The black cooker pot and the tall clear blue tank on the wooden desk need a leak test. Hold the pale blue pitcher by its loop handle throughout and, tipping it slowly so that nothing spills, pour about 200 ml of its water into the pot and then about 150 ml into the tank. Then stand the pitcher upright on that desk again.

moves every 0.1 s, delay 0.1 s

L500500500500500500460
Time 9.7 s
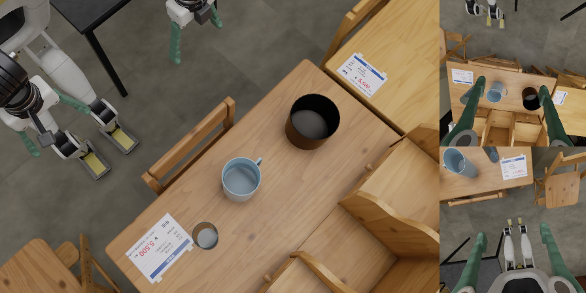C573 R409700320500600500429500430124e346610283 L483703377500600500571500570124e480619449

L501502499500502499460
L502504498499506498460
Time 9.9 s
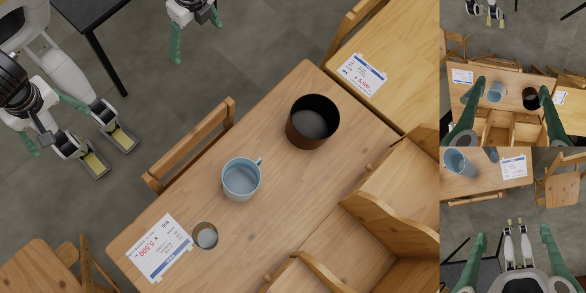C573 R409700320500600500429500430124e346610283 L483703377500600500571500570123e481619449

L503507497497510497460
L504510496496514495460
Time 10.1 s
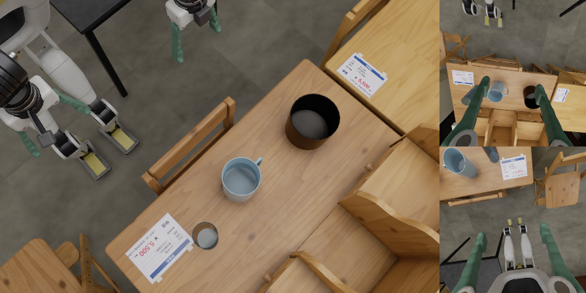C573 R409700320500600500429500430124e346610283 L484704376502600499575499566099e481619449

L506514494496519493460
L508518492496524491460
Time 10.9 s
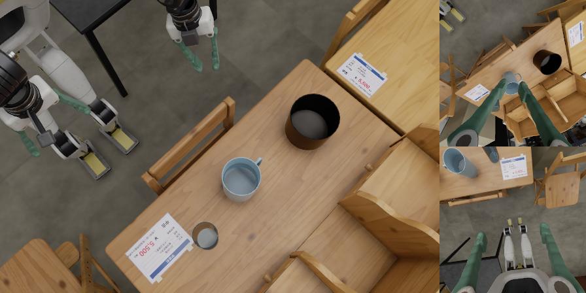C573 R409700320500600500429500430124e346610283 L490720369525595480597474498027e486629453

L511524489501528483500
L510525489502528482500
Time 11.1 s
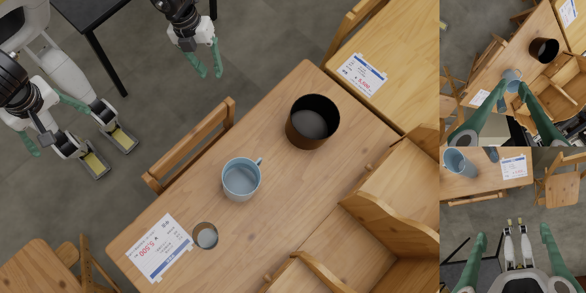C573 R409700320500600500429500430124e346610283 L493726367532591474590463477027e488633452

L510525490503528481500e511528498
L511525489504527480500
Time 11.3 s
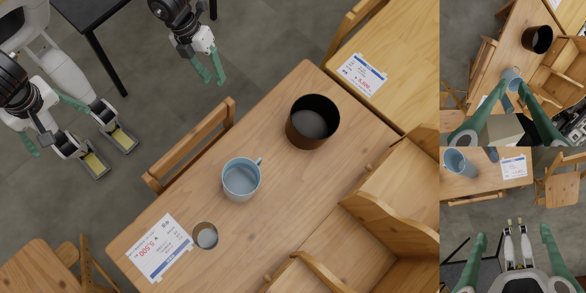C573 R409700320500600500429500430124e346610283 L494730365536588470581455463027e490636451

L511526489505526479500
L511526489505525478500
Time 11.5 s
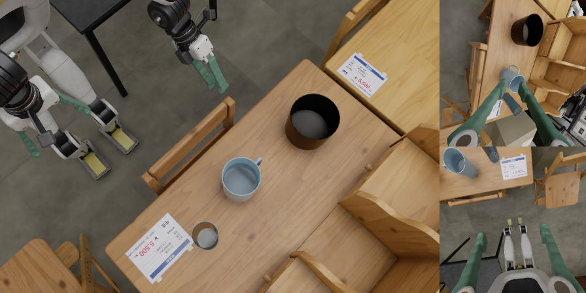C573 R409700320500600500429500430124e346610283 L497736362544582464560443443027e492643450

L510526489506523478500
L510525490507521479500
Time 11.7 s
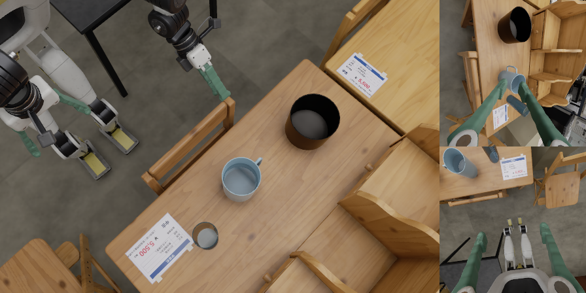C573 R409700320500600500429500430124e346610283 L499741360548578460544439434027e494648449

L510523490507519480500e505525497
L509521491506516483500e504523502
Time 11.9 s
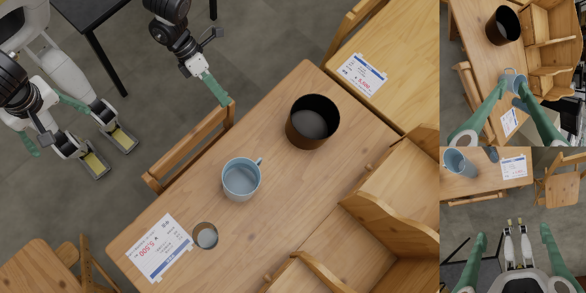C573 R409700320500600500429500430124e346610283 L501746357553573456523438425027e495654447

L507518492505514485500e502523506
L507517493505512485500e502523508
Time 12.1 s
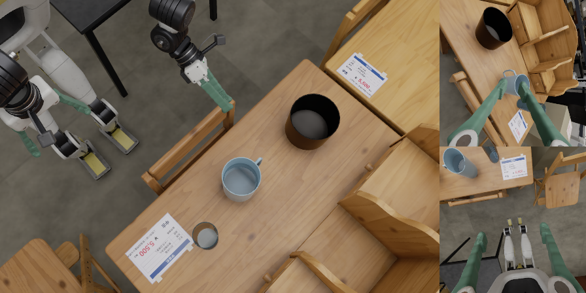C573 R409700320500600500429500430124e346610283 L503751355557567452502441419027e496658446

L506515494505510487500
L505511493504509489500
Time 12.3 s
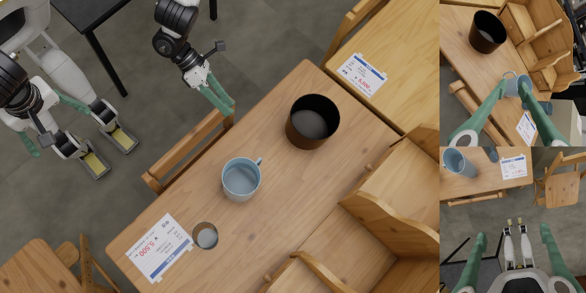C573 R409699320500600500429500430124e346610283 L505755354560562450489445417027e497663447

L504513494504508490500
L504511494503507490500e500517507
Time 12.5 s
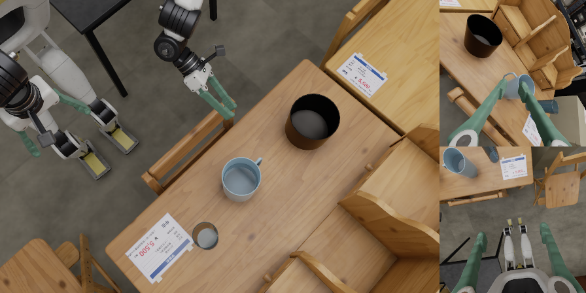C573 R409700320500600500429500430124e346610283 L506757353561560449482448417027e497666448

L504511494503507490500e500517504
L505512494504508490500e500514499
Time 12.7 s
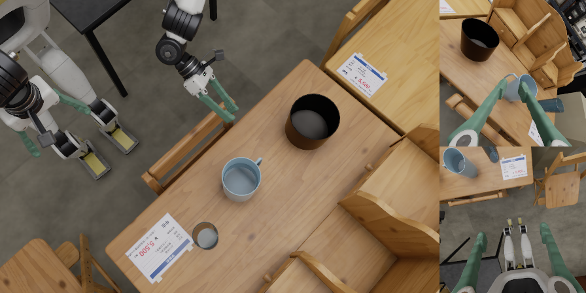C573 R409700320500600500429500430124e346610283 L507761352564556448472453416027e497670449

L506511493504508490500e501510489
L506512492504507490500e501509481
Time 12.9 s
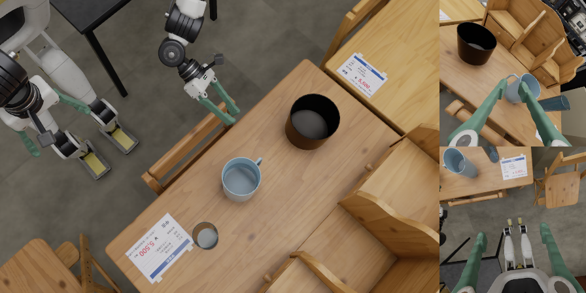C573 R409700320500600500429500430124e346610283 L508763351565554446464459416027e497673449

L506513492504507489500e501512475
L506512492504507488500e500517477
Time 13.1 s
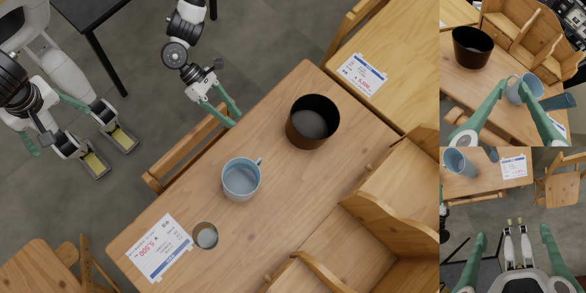C573 R409700320500600500429500430124e346610283 L509766350566552445459463416027e497675446

L507517492506507486500e499528478
L510521490507508484500e496536475
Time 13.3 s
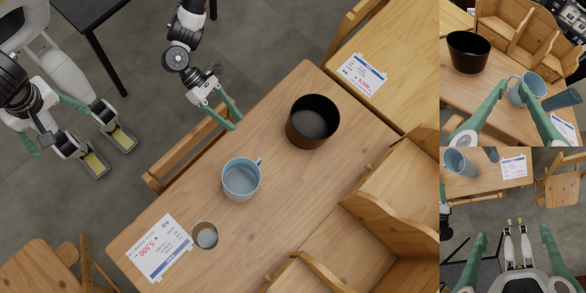C573 R409700320500600500429500430124e346610283 L510769348568547444451472418027e497679441

L511525489508509482500e493540475
L511525488507508483500e491540479
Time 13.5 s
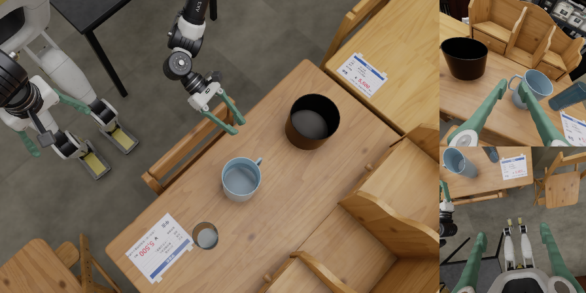C573 R409700320500600500429500430124e346610283 L512774346569543442443483420027e497686437

L509523488506506486500e490537486
L506518491504504490500e492528492
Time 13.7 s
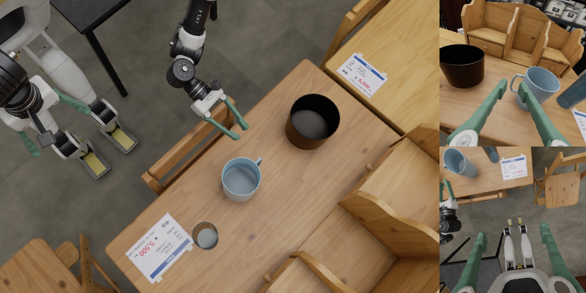C573 R409700320500600500429500430124e346610283 L515780343571538440437495422027e495694432

L504512495502502494500e494518495
hold
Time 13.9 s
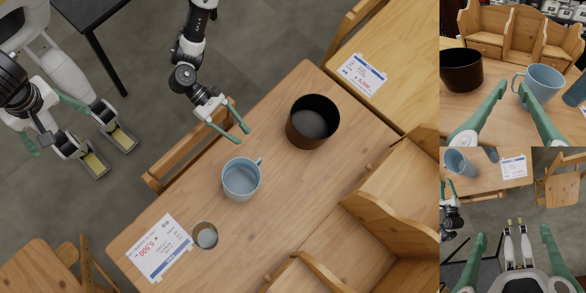C573 R409700320500600500429500430124e346610283 L516782342572535440436500423027e493700431

L501501499
hold
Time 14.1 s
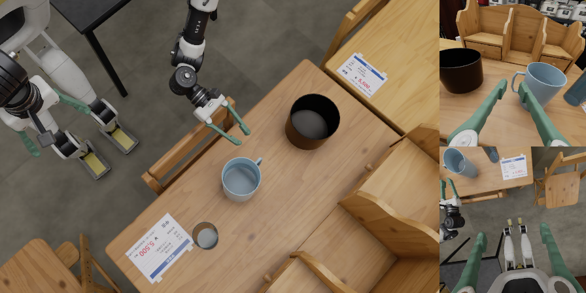C573 R409700320500600500429500430124e346610283 L516784342572534440435502424027e492702430

hold
L502502498
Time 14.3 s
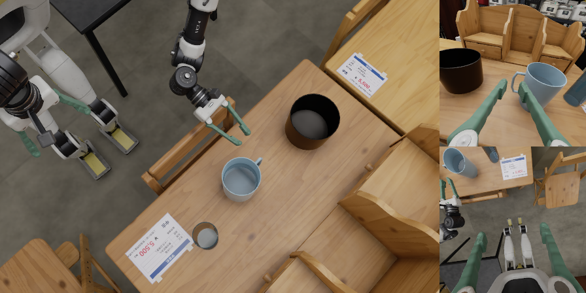C573 R409700320500600500429500430124e346610283 L516784341572534440435502424027e492702430

L505505495e499506505
L508507491e497511508
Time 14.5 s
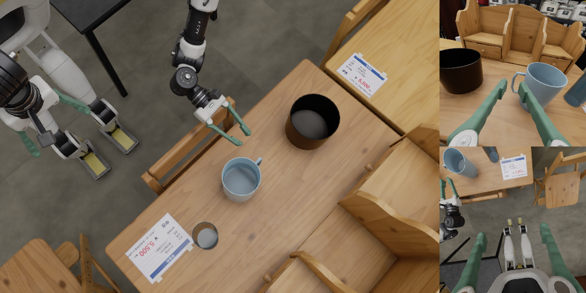C573 R409700320500600500429500430124e346610283 L517784341572534439435502424027e492702430

L510509490e496512509
L512510488e495513506
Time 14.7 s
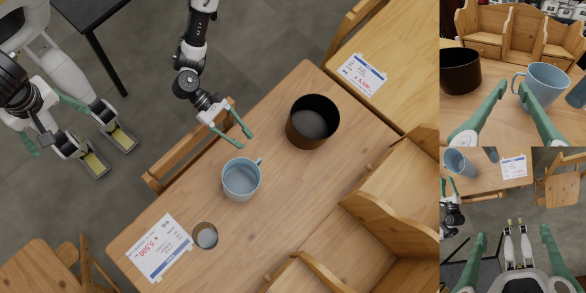C573 R409700320500600500429500430124e346610283 L519786338572534440435502424027e492705432

L514512486e495514504
L515512484e495514502
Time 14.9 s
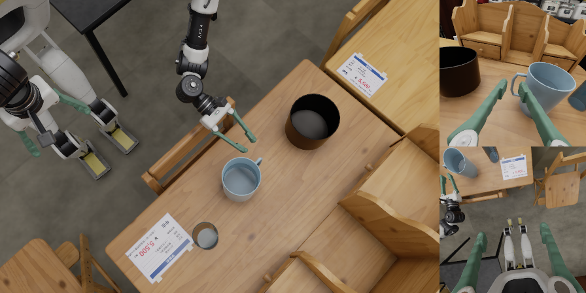C573 R409700320500600500429500430124e346610283 L522789336572534440436502424027e491708433

L516511484e495511497
L516510485
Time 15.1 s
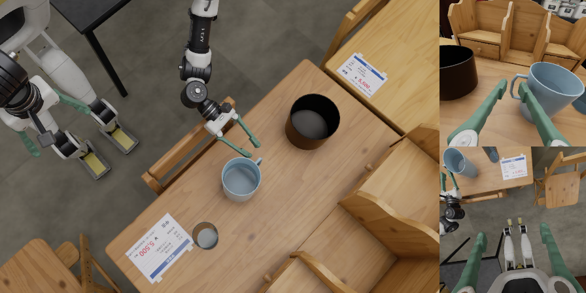C573 R409700320500600500429500430124e346610283 L525791332572534440435502424027e489711433

L516508486
L513507488
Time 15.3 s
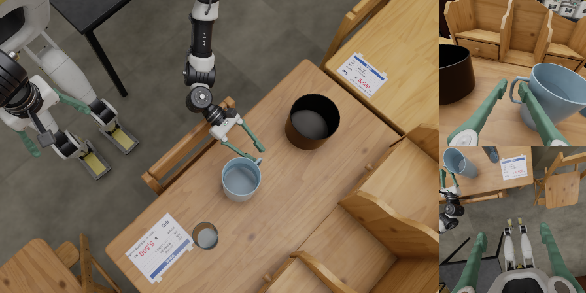C573 R409700320500600500429500430124e346610283 L529793329572534440435502424027e488713431

L511505490500500500488
L508505493
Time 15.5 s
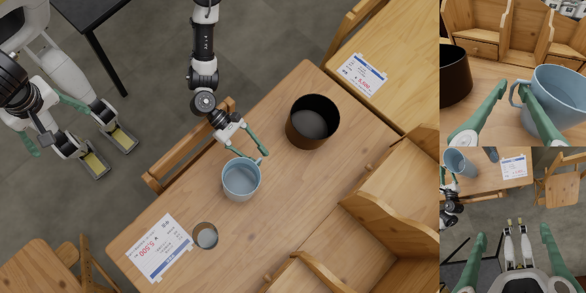C573 R409700320500600500429500430124e346610283 L532795327572534440435502424027e488714429

L506503495
L504501498500497500500
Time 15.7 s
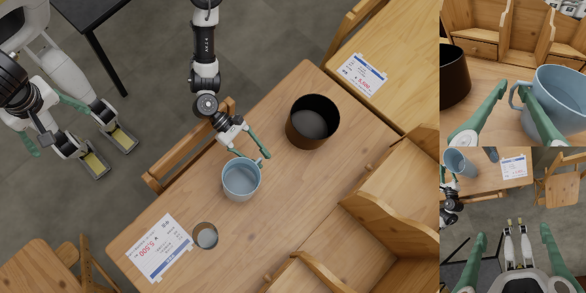C573 R409700320500600500429500430124e346610283 L533796325572533440435502424022e487715428

L502500500500495500500
L501500501500493500500
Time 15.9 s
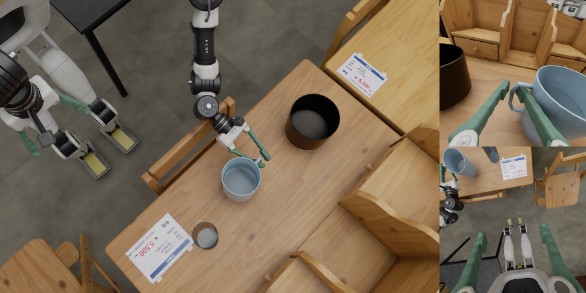C573 R409700320500600500429500430124e346610283 L534796325574533441437502422015e487715427

L501500501500493500500
hold
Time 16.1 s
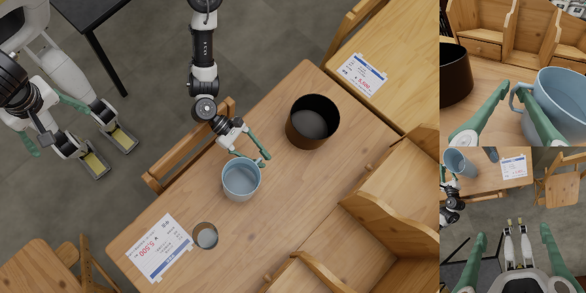C573 R409700320500600500429500430124e346610283 L534796325577533445441502419015e486716426

hold
L500500501
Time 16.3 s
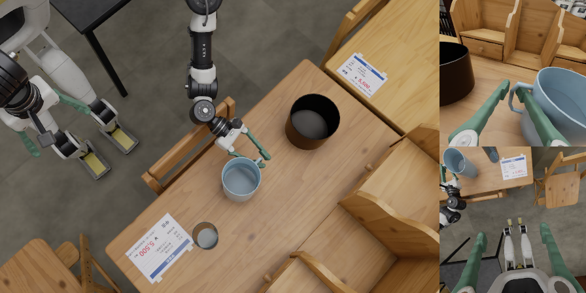C573 R409700320500600500429500430124e346610283 L534796325578533447443502418015e485717425

L500500501500500500485
hold
hold
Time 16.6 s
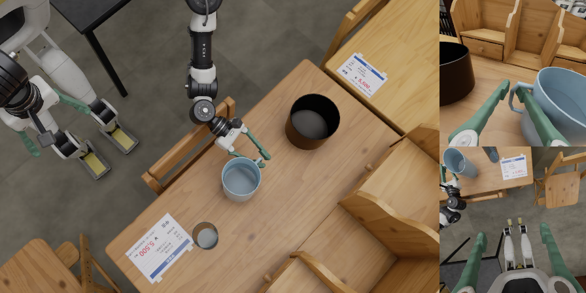C573 R409700320500600500429500430124e346610283 L534796325578533447443502418014e485717425

hold
hold
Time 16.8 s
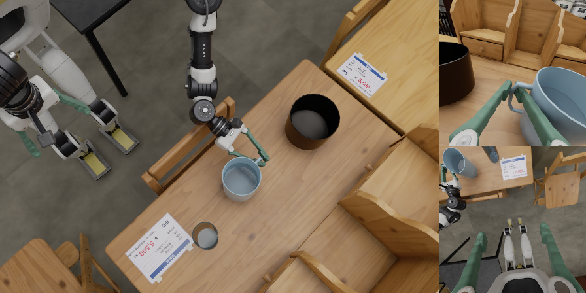C573 R409700320500600500429500430124e346610283 L534796325578533447443502418005e485717425

hold
hold
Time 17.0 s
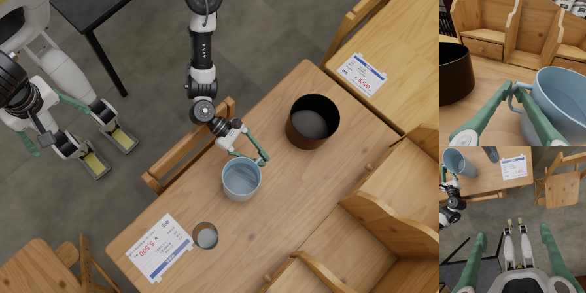C573 R409700320500600500429500430124e346610283 L534796325578533447443502418004e485717425

hold
L499498499501500500500
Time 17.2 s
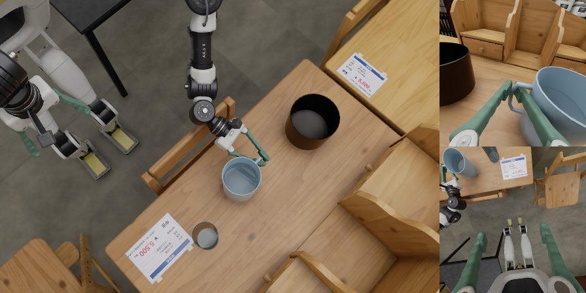C573 R409700320500600500429500430124e346610283 L534796325578533447443502418004e485717425

L498495498502500498500
L497492496503500497500
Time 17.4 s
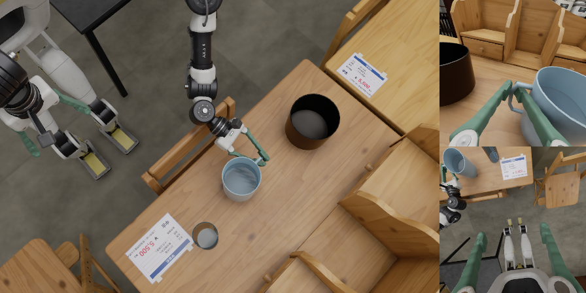C573 R409700320500600500429500430124e346610283 L534796325578534447443503418004e485717425

L495490496504500496500
L494488494505500495500
